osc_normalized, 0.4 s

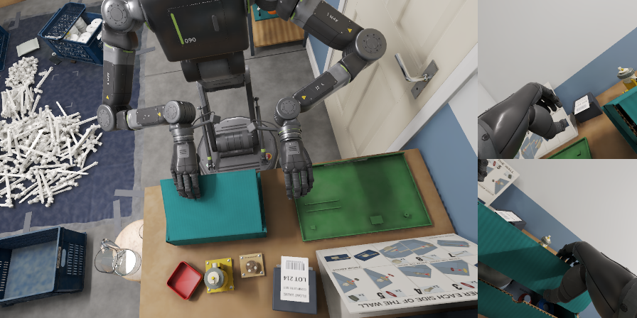R 491 -77 1005, 45 0 -89, 89 -2 45, 71, tips 15 4 125, 21 90 126, 4 90 125, -12 89 121, -27 89 109. L 560 195 1039, 66 -2 -75, -75 3 -66, 25, tips 15 -26 124, 21 -67 126, 4 -66 125, -12 -67 121, -27 -69 109. Base. Camera 790 110 1776, -43 -6 -90, 10 99 -11

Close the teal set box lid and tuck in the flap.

[-0.011, -0.001, -0.047, -0.005, -0.074, -0.001, -0.15, 0.000, 0.000, 0.000, 0.000, -0.007, -0.001, 0.000, -0.007, -0.003, 0.000, -0.009, 0.000, 0.000, -0.006, -0.002, 0.002, 0.001, -0.001, 0.000, 0.000, 0.000, 0.47, 0.000, 0.000, 0.000, 0.000, 0.000, 0.000, 0.000, 0.000, 0.000, 0.000, 0.000, 0.000, 0.000, 0.000, 0.000, 0.000, 0.000, 0.000]
